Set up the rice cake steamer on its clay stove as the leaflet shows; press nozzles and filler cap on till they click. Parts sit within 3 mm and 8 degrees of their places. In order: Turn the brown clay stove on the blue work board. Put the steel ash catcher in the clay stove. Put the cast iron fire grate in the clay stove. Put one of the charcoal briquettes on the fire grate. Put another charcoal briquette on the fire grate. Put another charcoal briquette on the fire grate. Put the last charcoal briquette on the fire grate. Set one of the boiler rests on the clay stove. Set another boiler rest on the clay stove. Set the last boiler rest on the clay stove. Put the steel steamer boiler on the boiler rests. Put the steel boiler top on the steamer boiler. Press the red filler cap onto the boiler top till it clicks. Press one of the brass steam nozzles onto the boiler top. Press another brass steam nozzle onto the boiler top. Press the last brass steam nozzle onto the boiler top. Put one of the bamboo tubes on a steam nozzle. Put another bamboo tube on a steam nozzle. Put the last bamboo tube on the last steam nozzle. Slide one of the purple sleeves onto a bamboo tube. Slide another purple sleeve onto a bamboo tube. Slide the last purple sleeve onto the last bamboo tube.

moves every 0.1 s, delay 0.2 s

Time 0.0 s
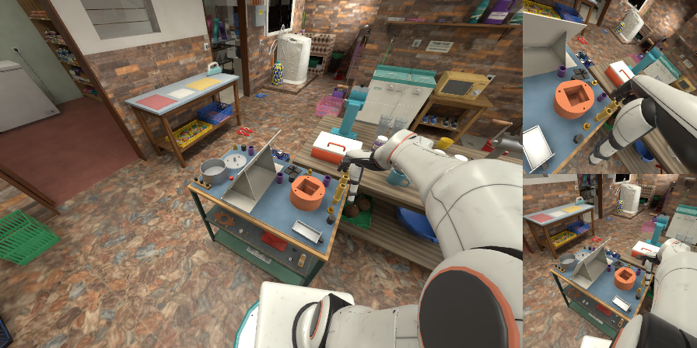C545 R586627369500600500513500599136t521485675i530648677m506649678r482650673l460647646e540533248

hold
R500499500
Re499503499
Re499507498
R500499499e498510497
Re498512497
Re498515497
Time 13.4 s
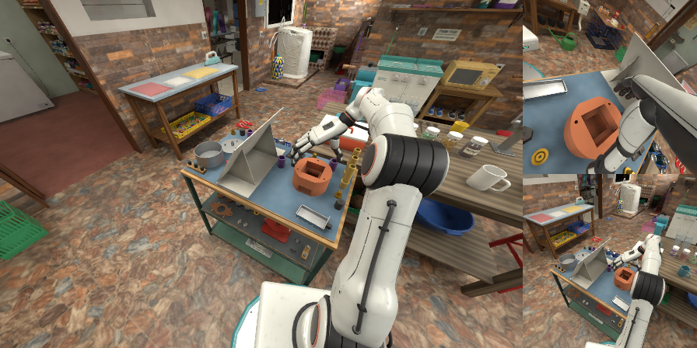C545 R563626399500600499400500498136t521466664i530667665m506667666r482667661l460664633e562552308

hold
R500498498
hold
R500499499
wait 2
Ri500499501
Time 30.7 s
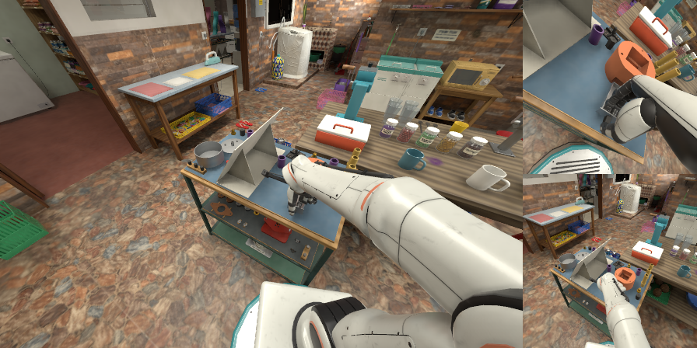C545 R536652355492598483551519584019t521545677i534586678m510585677r486561580l469559572e546533247

R500499499t501525492i499492497m499490495
R499498498
hold
hold
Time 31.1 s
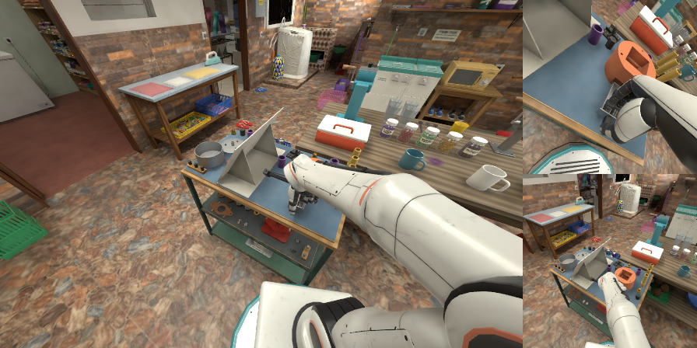C545 R536652355492598483551519584019t521544677i534585677m510585677r486561580l469559572e546533247

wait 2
R499499496
R497499493
R497500494
R499500498
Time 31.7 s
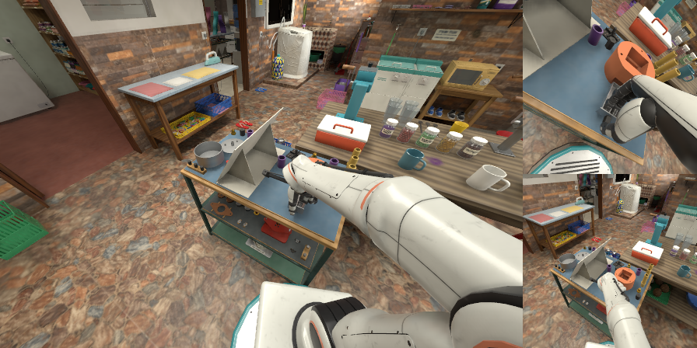C545 R536652354492598483551518584019t521545677i534586677m510586677r486561580l469559572e546533245

hold
hold
R501499501
R502499504
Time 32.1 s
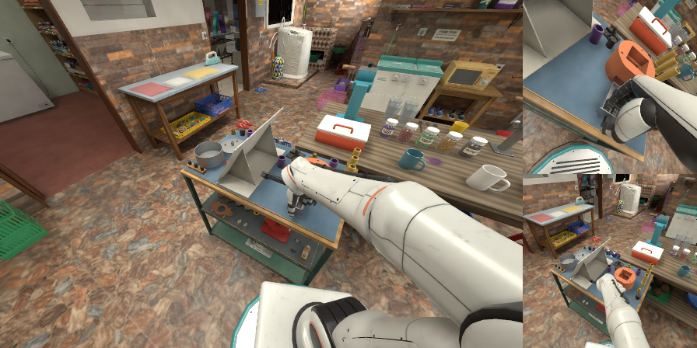C545 R535652354492598483551518584019t521545677i534586677m510586677r486561580l469559572e546533245

R502499505
R502499505
R503499505
R504500505
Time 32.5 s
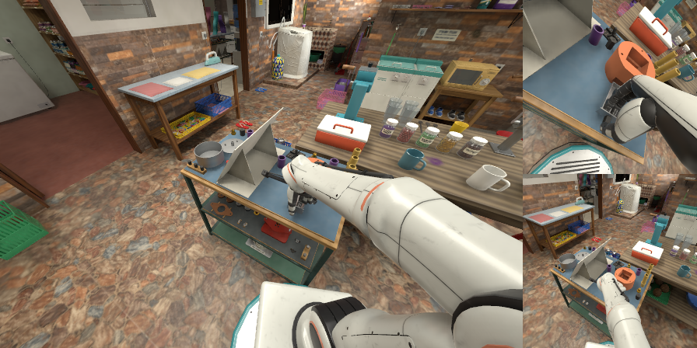C545 R536652355492598483551519584019t521545677i534586677m510586677r486561580l469559572e546533247

R504500505
R500499499
hold
hold
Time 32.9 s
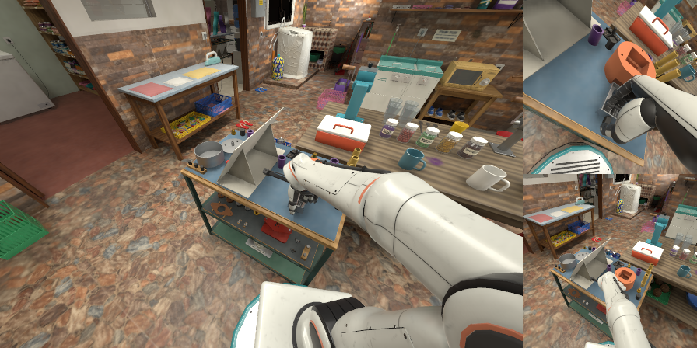C545 R536652356492598483551519584019t521544677i534585677m509585677r486561580l469559572e546533248

hold
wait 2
R498499496
R497499493
R498499495
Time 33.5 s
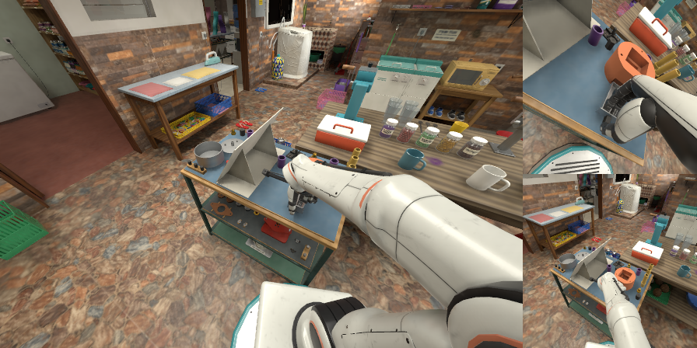C545 R536652356492598483551518584019t521545677i534585677m509586677r486561580l469559572e546533247

hold
hold
R499501498501502499500
R498502497502503498500
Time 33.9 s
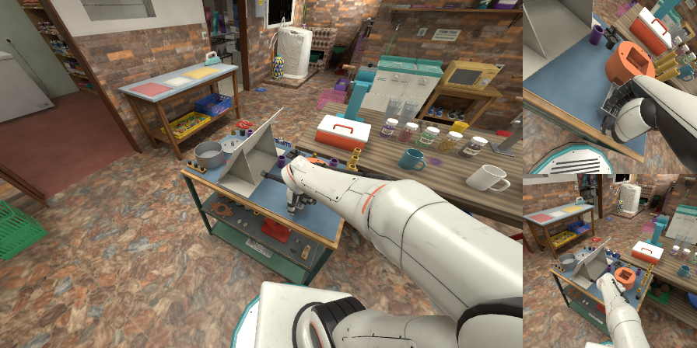C545 R535652354492598483551518584019t521545677i534585677m510586677r486561580l469559572e546533246

R497502497503502498500
R497502498503502499500
hold
R500500499
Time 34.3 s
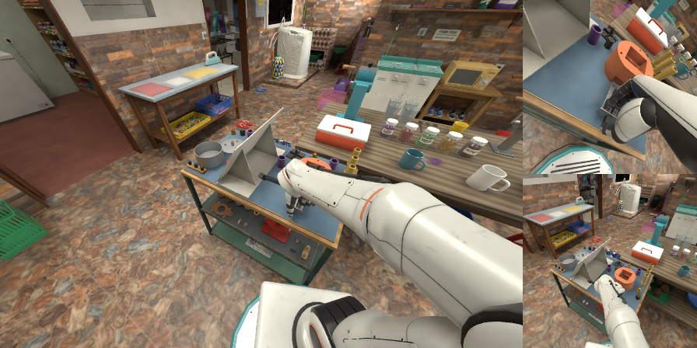C545 R534653354494599487554514583019t521545676i534586677m510586677r486561580l469559572e547533245

hold
hold
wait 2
R502499501500500499500
R503498503
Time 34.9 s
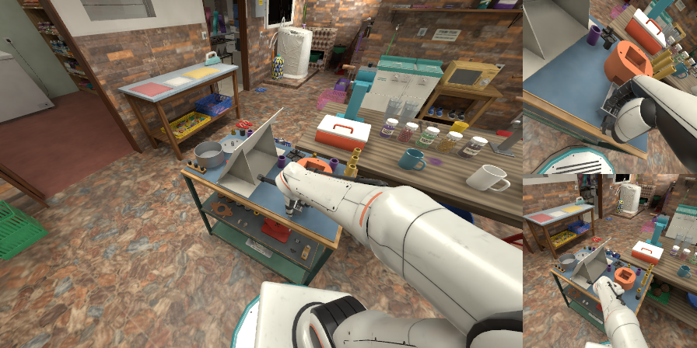C545 R534653353494599488555514583019t521545676i534586677m510586677r486561580l469559572e547533245

R504498504
R504499504
R504499504
R503499505t503525492m499489496
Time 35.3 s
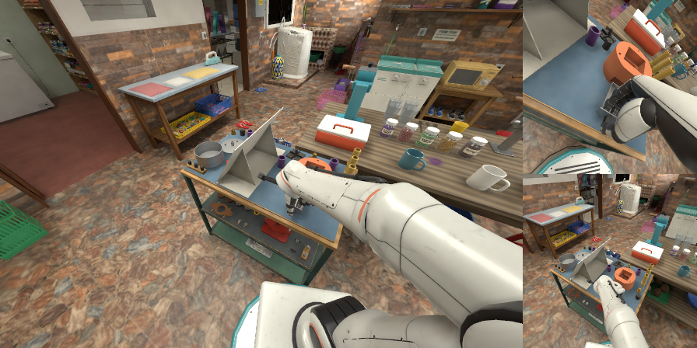C545 R535653355494599487555514583019t521545676i534586677m510586677r486561580l469559572e547533246

R503499505
R500499500
hold
hold
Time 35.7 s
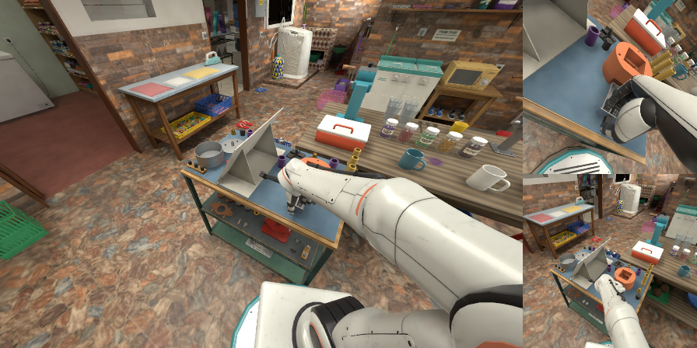C545 R536652356495599487555514583019t521545677i534586677m509586677r486561580l469559572e546533247

hold
R501499500
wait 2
R499499498
R497499494
R497499493
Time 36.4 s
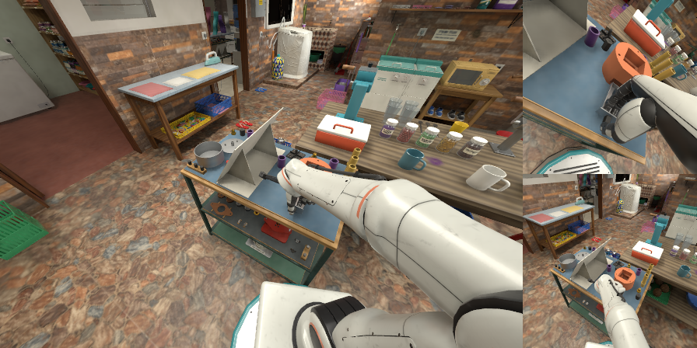C545 R536652356495599488555513583019t521545676i534586677m509586677r486561580l469559572e547533246

hold
hold
hold
R501500501
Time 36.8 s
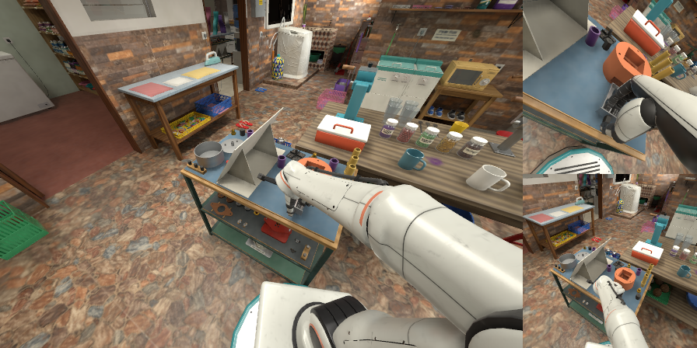C545 R535652354495599488555513583019t521546676i534586678m509586678r486561580l469559572e547533245

R502501503
R503502504
R503502504
R503500504
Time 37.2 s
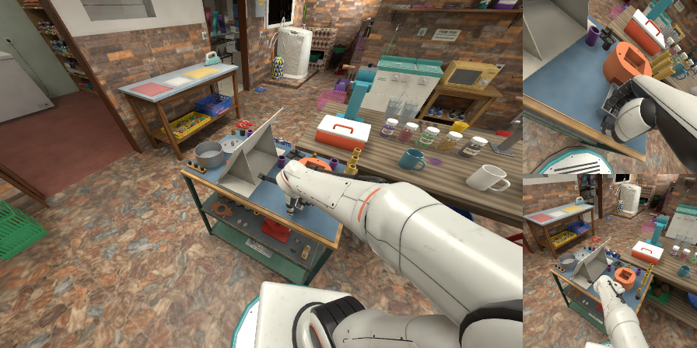C545 R535653355495599488555513583019t521545676i534586677m509586678r486561580l469559572e547533246

R503499505
R500499500
hold
hold
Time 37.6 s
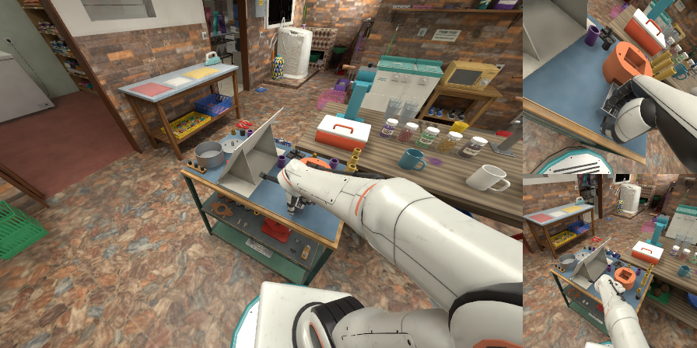C545 R536653356495599488555513583019t521545677i534586677m509586677r486561580l469559572e546533247

hold
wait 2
R498500496
R496500493
R497499494
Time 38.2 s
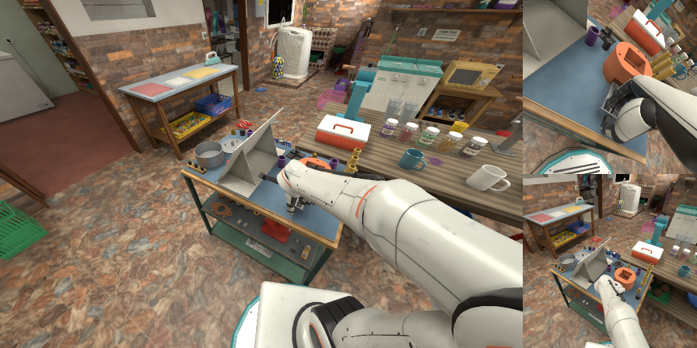C545 R535653356495599488555513583019t521545677i534586677m509586677r486561580l469559572e547533246

hold
hold
R501500500
hold
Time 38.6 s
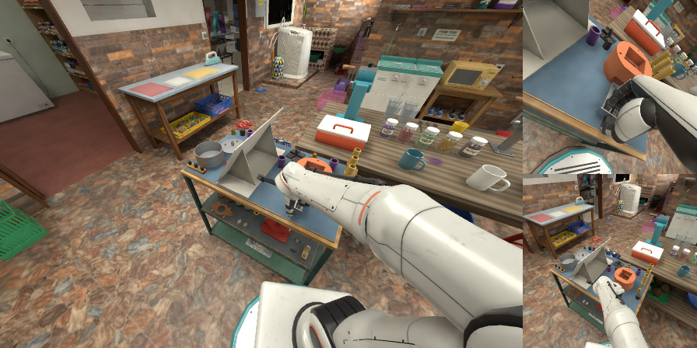C545 R534653354495599488555513583019t521545677i534586677m509586677r486561580l469559572e547533245

R499499498502499499500
R498498497504498497500
R497497497505498496500
R497497497505498497500
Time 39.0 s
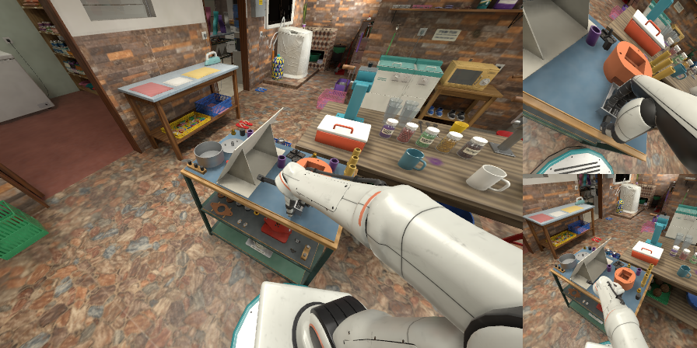C545 R534653353497600491554509584019t522546676i534586678m509586678r486561580l469559572e548533243

R499498498503498499500
R500500499501499500500
hold
hold
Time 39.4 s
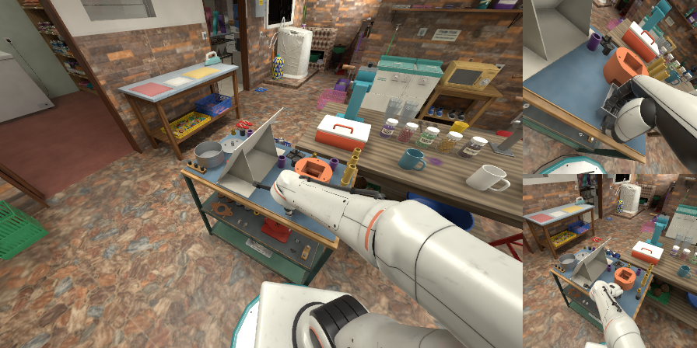C545 R533652353500600495552504585019t522546676i534586678m509586678r486561580l469559572e549534241

R501499500
R502498502
R502496504
R502496505
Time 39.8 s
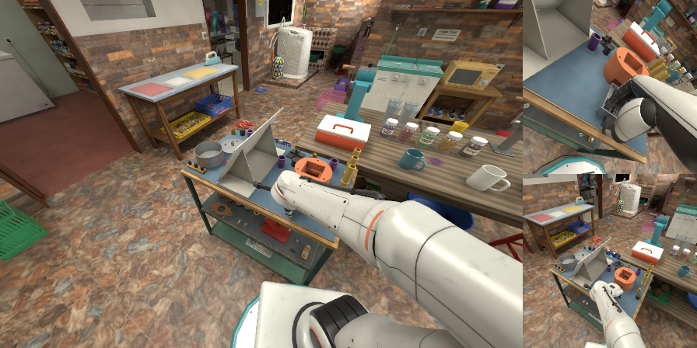C545 R534652353500600495552504585019t522546676i534586678m509586678r486561580l469559572e549534241

R503497504
R503498504
R503498504
R503499505501500499500
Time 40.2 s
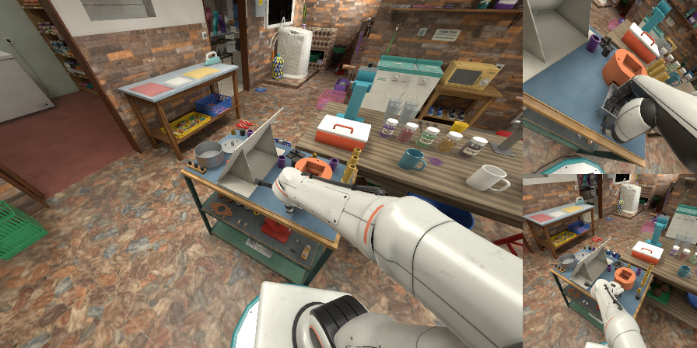C545 R534651355500600495552504585019t522546676i534586678m509586678r486561580l469559572e548533242

R503499505
R503499504
R504499504
R504500504
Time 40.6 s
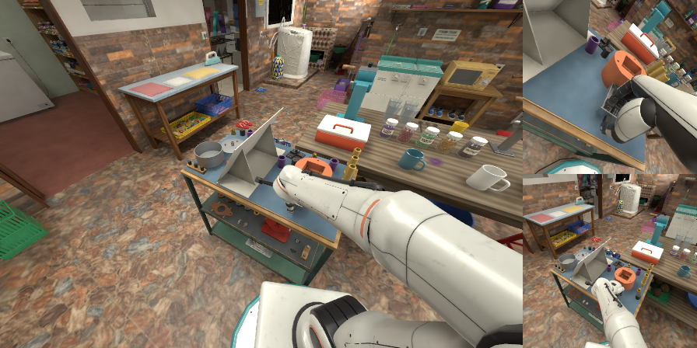C545 R536651357500600496552503585019t522546676i534586678m509586678r486561580l469559572e548533244

R504500505
hold
R501499501
hold
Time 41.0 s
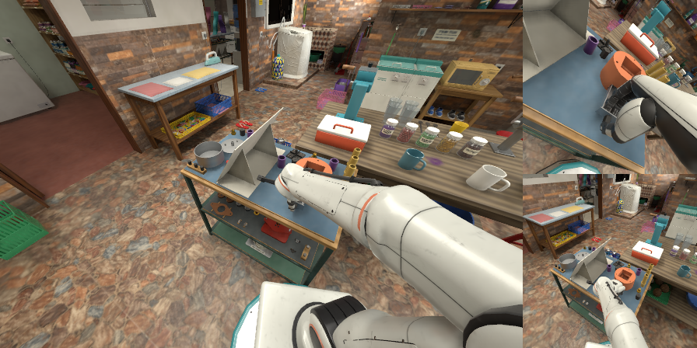C545 R537651359500600496552503585019t522546676i534586678m509586678r486561580l469559572e547533245

hold
R505502507502500499500
R510505515503499498500
R512505518503500498500
R511502516
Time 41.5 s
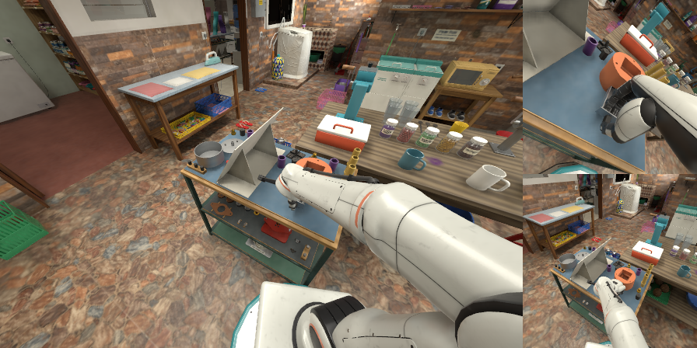C545 R540653364502600498551501586019t522546676i534586678m509586678r486561580l469559572e546533248

R507500509
Rt501524492
hold
R500499500
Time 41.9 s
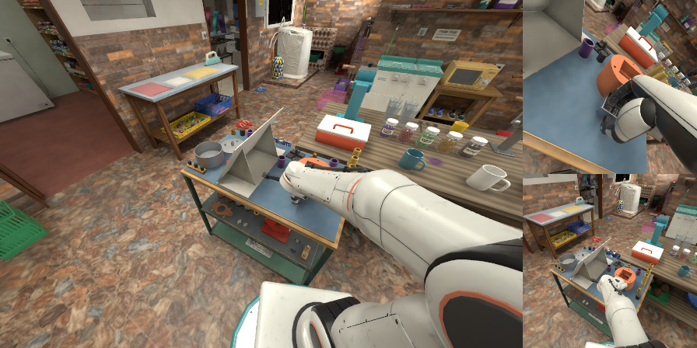C545 R542653367503600499552499585019t521546676i534586678m509586678r486561580l469559572e545532252

Rt501518495i499493498m499491497
Rt500506498i499498499m500497499
R501500499t500499500i500501500m500501500
Rt500499500i500501500
Rt500499500i500502500m500502500
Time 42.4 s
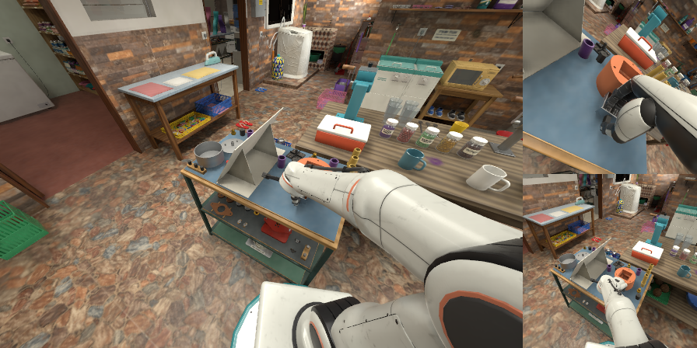C545 R542653367503600499552499585021t521545676i534587678m509587678r486561580l469559572e545532252

R500499500t500498500i500502500m500502500
R500497500t500496500i500505500m500505500r500499502l500499502
R500488500t500496500i500504500r500500505
R500479499500501500500r500499506l501498507
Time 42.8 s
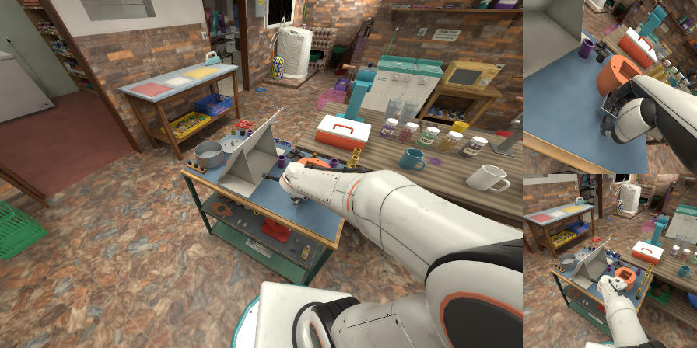C545 R542653367503600500552499585028t521541677i534591678m509591678r486561580l469559573e545532252

R499481497500505501500r500495506l501499505
R497489496501510502500r500496506
R496495496501512502500r500499507l501498504
R496498495501512502500l501498504
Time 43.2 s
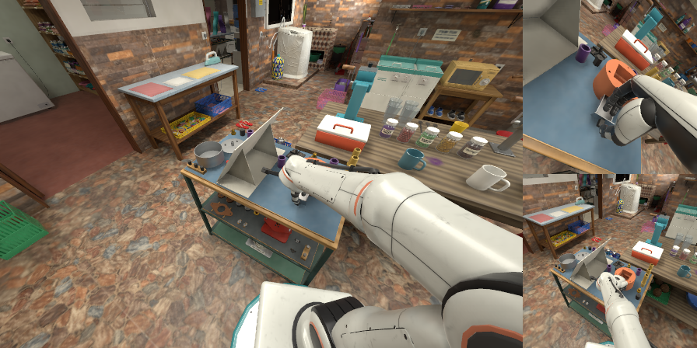C545 R541646367502600500557499582033t521539677i534593678m509593678r486557588l469557579e546533248

R497500494501512501500l501499504
R497501494501512501500
R496501495501512502500
R496500495501511502500l500500501
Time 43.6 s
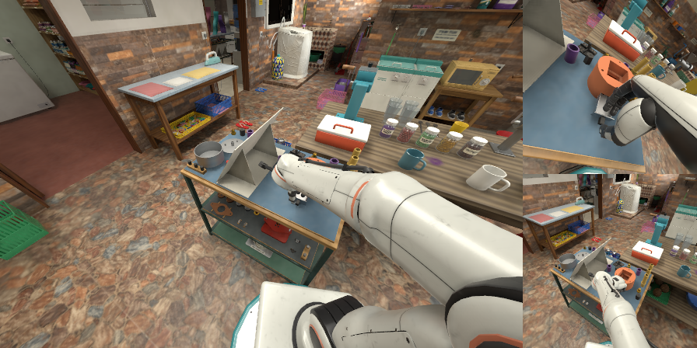C545 R539645365500600503571498570033t521539677i534593678m509593678r486557594l470555583e546533249

R496499495501511501500
R496500495501512501500
R496500495501512501500
R496500495501512501500
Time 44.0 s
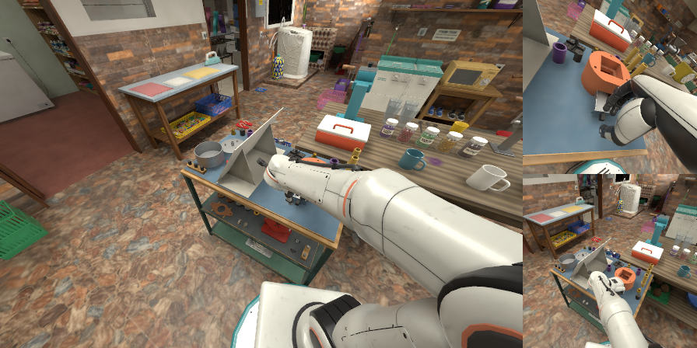C545 R537645363498600505583499556033t521539677i534593678m509593678r486557594l470555584e546532252

R496500495501511501500
R496500495501511501500
R496500495502511501500
R496500494502512501500
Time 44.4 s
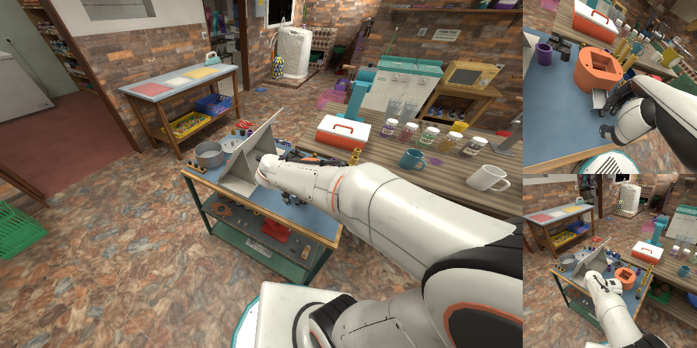C545 R535645360498600508591499541033t521539677i534593678m509593678r486557594l470555584e545532255

R496500494501512501500
R496500495501512501500
R496501495502512501500
R496504495502511501500
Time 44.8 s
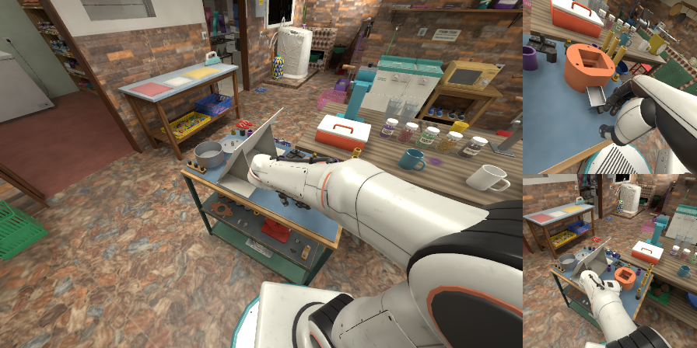C545 R533645358498599512597499523033t521539677i534593678m509593678r486557594l470555584e543532258

R497514496501508501500
R499524498500505501500
R502524503500502500500
R505516508
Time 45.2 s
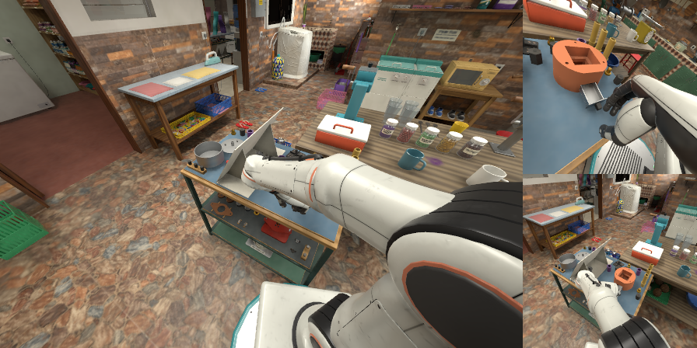C545 R532650357499599514600499508033t521539677i534593678m509593678r486557594l470555584e540533263

R508506512
R511499515
R511498518i501505502
R512498518i501506502
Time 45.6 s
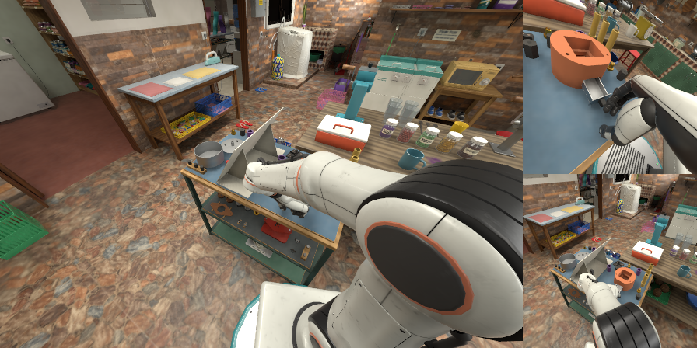C545 R535655362500599514600499507031t521539677i533590677m509593678r486557594l470555584e538533269

R511497517
R511497517i501505501
R510497515i500501500
R509497513i500499499
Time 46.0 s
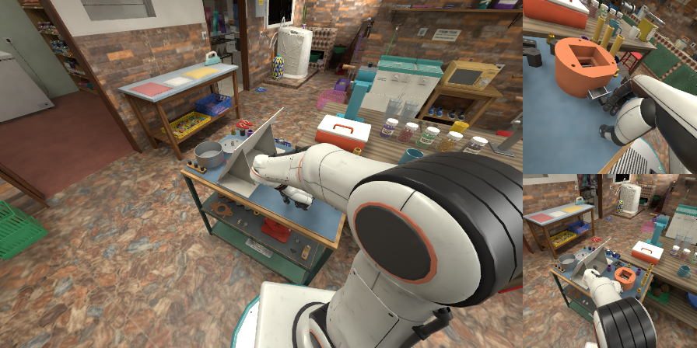C545 R539655368499599514600500507034t521539677i534595679m509593678r486557594l470555584e538534273

R505498507i500498499
R502499504501500500500
hold
Ri502506502
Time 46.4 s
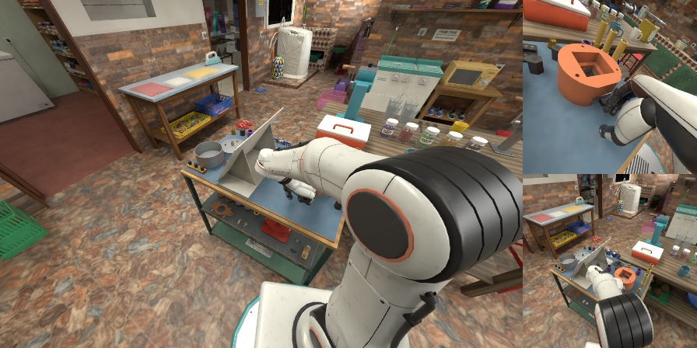C545 R541654372499599514600500507031t521539677i532589677m509593678r486557594l470555584e538535275

R500498501i502507502
R497491496i503508502
R495481492i503508502
R495467492i502505501
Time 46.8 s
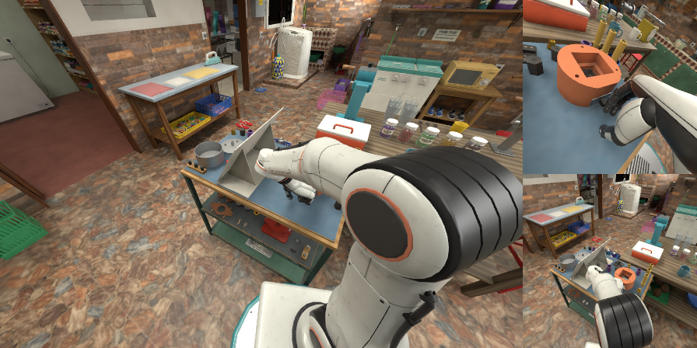C545 R541653372500599515600499506032t521539677i533591678m509593678r486557594l470555584e538534273

R498457496500499500500i499499500
R501455508499495500500i498497499
R503459519498490500500i498496499
R505471529498486500500
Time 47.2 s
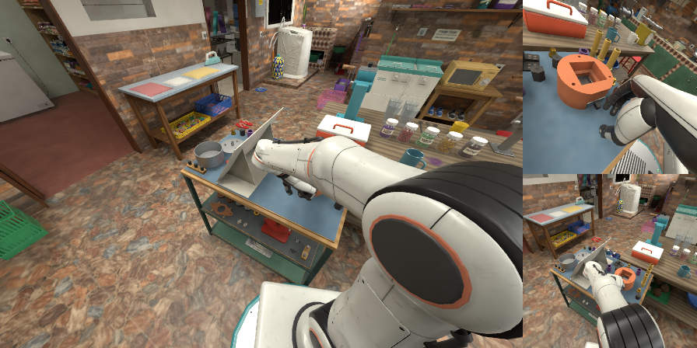C545 R540636371499599515599499510034t521539677i534596679m509593678r486557594l470555584e541533265

R507483534499484500500i500499500
R507490537499482500500
R506493536499482499500
R506495535500482499500
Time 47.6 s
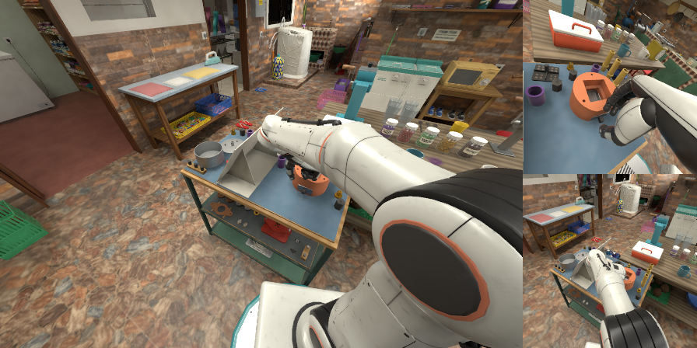C545 R542627383496599511595500530033t521539677i533594678m509593678r486557594l470555584e541533267

R506496536500482500500
R507498536500483500500
R507499536501483499500
R506500536501482499500
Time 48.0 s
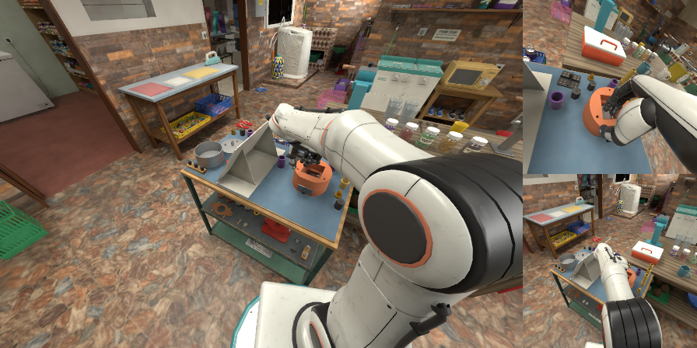C545 R544626399495600507584501555033t521539677i534594678m509593678r486557594l470555584e541535275

R506500536501482499500
R506501536501482499500
R506501536501482499500
R506501536501483499500
